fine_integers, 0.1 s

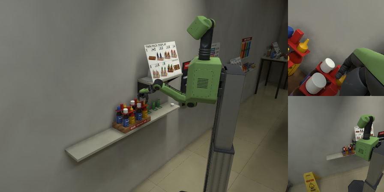R 484 -318 197, 17 -16 -97, 91 -36 21, 33, tips 15 14 124, 15 80 125, 6 44 74, -10 40 65. Base. Camera 81 1209 844, 23 -91 -36, -97 -25 2
48408,-31799,19680,24186,16287,765,3279,1487,1397,12440,1470,7978,12514,646,4376,7370,-967,4007,6522,0,0,0

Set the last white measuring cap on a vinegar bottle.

46668,-34675,18603,22707,16862,-488,3271,1495,1407,12442,1473,7985,12512,647,4381,7390,-968,4048,6624,-22,0,3
